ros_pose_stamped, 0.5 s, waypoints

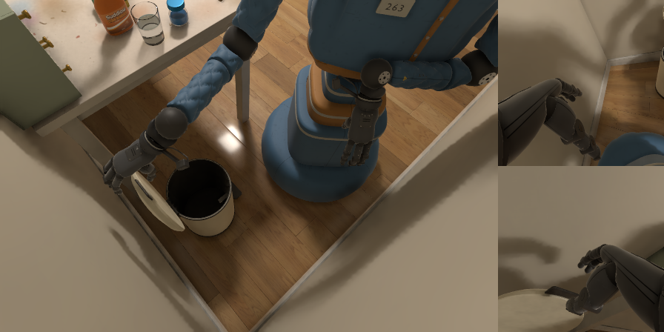R 459 -639 655, 12 -23 -97, 47 -84 26, 67, tips 17 5 123, 27 88 125, 6 88 125, -16 89 121. L 285 -51 614, -9 0 -100, -100 0 9, 96, tips 17 13 122, 29 -106 123, 6 -107 125, -18 -107 121. Camera 712 -328 1365, -41 -1 -91, -5 100 1
right_pose: {position: {x: 0.4585, y: -0.6391, z: 0.6546}, orientation: {x: 0.959, y: 0.251, z: 0.031, w: 0.126}}
right_gripper: {position: 0.0666}
right_thumb: {thumb_x: 0.0170, thumb_y: 0.0052, thumb_z: 0.1233}
right_index: {index_x: 0.0273, index_y: 0.0881, index_z: 0.1250}
right_middle: {middle_x: 0.0056, middle_y: 0.0885, middle_z: 0.1247}
right_ring: {ring_x: -0.0164, ring_y: 0.0893, ring_z: 0.1212}
left_pose: {position: {x: 0.2846, y: -0.0507, z: 0.6137}, orientation: {x: 0.707, y: -0.706, z: -0.031, w: 0.030}}
left_gripper: {position: 0.0960}
left_thumb: {thumb_x: 0.0168, thumb_y: 0.0126, thumb_z: 0.1220}
left_index: {index_x: 0.0291, index_y: -0.1059, index_z: 0.1235}
left_middle: {middle_x: 0.0056, middle_y: -0.1069, middle_z: 0.1246}
left_ring: {ring_x: -0.0180, ring_y: -0.1070, ring_z: 0.1210}

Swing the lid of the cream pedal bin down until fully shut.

right_pose: {position: {x: 0.4562, y: -0.6367, z: 0.6297}, orientation: {x: 0.959, y: 0.251, z: 0.029, w: 0.126}}
right_gripper: {position: 0.0669}
right_thumb: {thumb_x: 0.0170, thumb_y: 0.0046, thumb_z: 0.1242}
right_index: {index_x: 0.0271, index_y: 0.0883, index_z: 0.1250}
right_middle: {middle_x: 0.0056, middle_y: 0.0882, middle_z: 0.1247}
right_ring: {ring_x: -0.0167, ring_y: 0.0892, ring_z: 0.1212}
left_pose: {position: {x: 0.2846, y: -0.0507, z: 0.6123}, orientation: {x: 0.707, y: -0.706, z: -0.032, w: 0.031}}
